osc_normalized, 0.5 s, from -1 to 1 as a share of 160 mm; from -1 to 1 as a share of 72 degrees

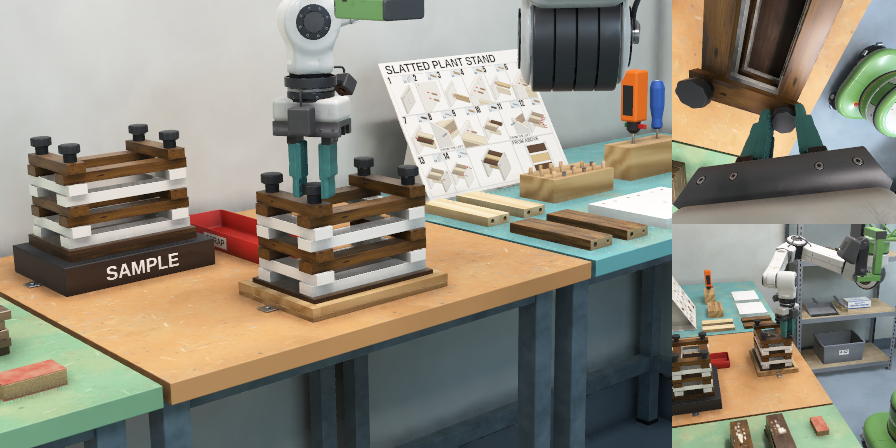R 710 109 974, 0 0 -100, -80 -61 0, 30. Base. Camera -577 856 1280, 83 -50 -23, -52 -85 -3

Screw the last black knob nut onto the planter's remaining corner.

[0.001, -0.001, 0.001, 0.000, -0.002, 0.000, 0.06, 0.000, 0.000, 0.000]
